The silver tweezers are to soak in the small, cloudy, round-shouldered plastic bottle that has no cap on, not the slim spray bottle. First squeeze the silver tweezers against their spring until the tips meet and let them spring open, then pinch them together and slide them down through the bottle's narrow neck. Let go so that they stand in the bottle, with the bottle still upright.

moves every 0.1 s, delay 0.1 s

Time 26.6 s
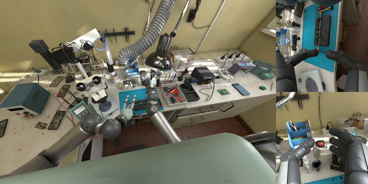C553 R518622386497507600600500503032t500474645i523524646m500524646r477524646e557639251 L494636312536568563514563424014t500517629i523400631m500485631r477398629e400625248

hold
hold
hold
hold
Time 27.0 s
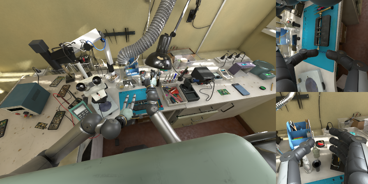C553 R518622386497507600600500503032t500474645i523524646m500524646r477524646e557639251 L494636312536568563514563424014t500517629i523400631m500485631r477398629e400625248

hold
hold
hold
hold
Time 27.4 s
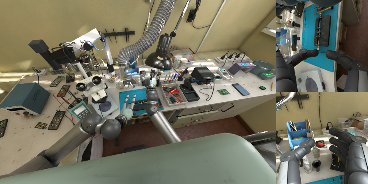C553 R518622386497507600600500503032t500474645i523524646m500524646r477524646e557639251 L494636312536568563514563424014t500517629i523400631m500485631r477398629e400626248

done
